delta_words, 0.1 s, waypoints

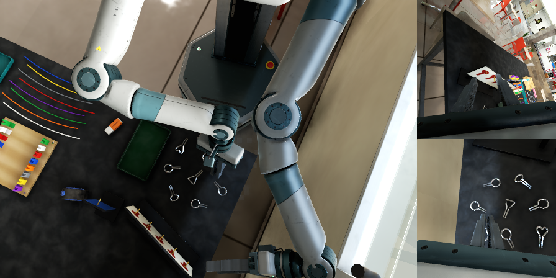R 40 990 74, -3 91 -41, -84 20 50, 7. L 33 847 -182, -86 49 -13, -50 -82 27, 48. Camera 1036, 1 98 18, 100 -1 0

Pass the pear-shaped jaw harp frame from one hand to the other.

R left 10 up 4 near 3 tipaway 1 cw 2 tipright 3 close 7 L right 1 tipaway 0
